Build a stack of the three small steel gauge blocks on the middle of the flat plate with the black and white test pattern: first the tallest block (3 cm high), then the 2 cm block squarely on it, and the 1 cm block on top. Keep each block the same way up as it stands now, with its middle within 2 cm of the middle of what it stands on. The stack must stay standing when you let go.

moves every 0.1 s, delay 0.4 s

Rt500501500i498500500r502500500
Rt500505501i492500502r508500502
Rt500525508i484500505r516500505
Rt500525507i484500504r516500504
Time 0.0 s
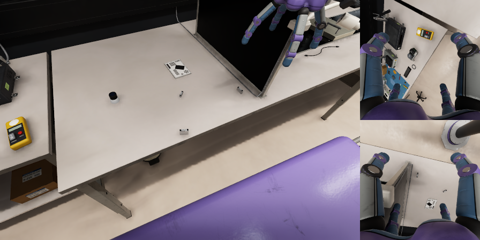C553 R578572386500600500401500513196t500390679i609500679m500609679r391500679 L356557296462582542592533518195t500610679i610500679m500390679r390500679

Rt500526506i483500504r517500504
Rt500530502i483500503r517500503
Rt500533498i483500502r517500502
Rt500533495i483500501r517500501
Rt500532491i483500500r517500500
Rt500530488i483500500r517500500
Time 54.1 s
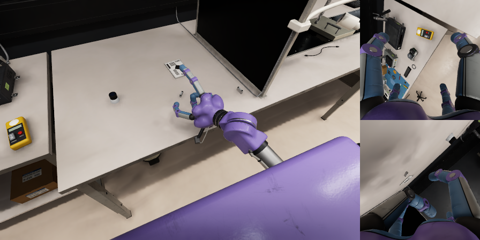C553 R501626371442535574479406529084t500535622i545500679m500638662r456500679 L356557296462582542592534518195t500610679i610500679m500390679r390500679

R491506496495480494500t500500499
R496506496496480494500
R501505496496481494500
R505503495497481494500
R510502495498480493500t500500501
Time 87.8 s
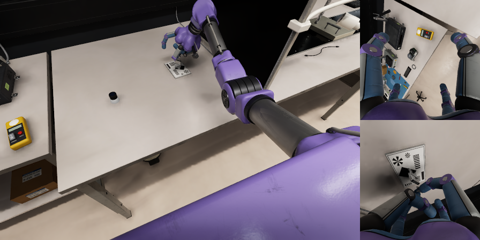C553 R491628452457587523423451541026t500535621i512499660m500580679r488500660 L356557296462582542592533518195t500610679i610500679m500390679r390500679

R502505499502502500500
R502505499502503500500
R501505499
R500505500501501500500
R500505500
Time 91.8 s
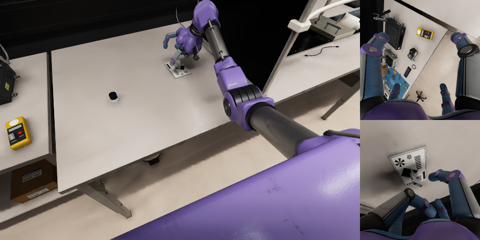C553 R494626451458586528424450542026t500535622i544500678m500580679r456500678 L356557296462582542593533518195t500610679i610500679m500390679r390500679

R513492493
R508495495t500500501
Rt500499500
hold
hold
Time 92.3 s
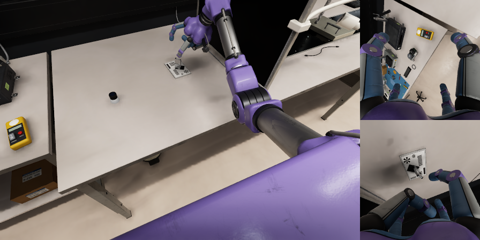C553 R502614445458586528424450542026t500535621i545500679m500580679r456500679 L356557296462582542593533518195t500610679i610500679m500390679r390500679

hold
hold
hold
R501500500t500500501
hold
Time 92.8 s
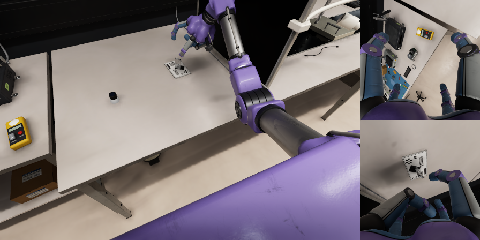C553 R504612444458586527424450542027t500534621i545500679m500580679r456500679 L356557296462582542592533518195t500610679i610500679m500390679r390500679

hold
hold
hold
hold
hold
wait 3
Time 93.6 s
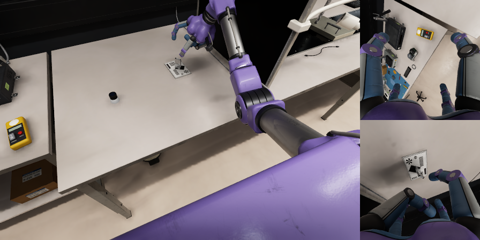C553 R505612444458586527424450542027t500534622i545500679m500580679r456500679 L356557296462582542592533518195t500610679i610500679m500390679r390500679

hold
hold
hold
hold
hold
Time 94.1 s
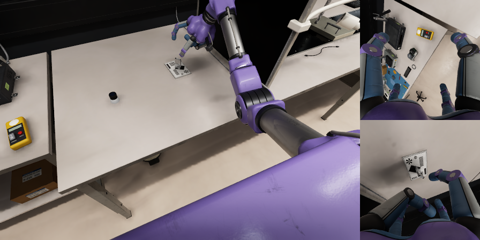C553 R505612444458586527424450542027t500534622i545500679m500580679r456500679 L356557296462582542592533518195t500610679i610500679m500390679r390500679

done
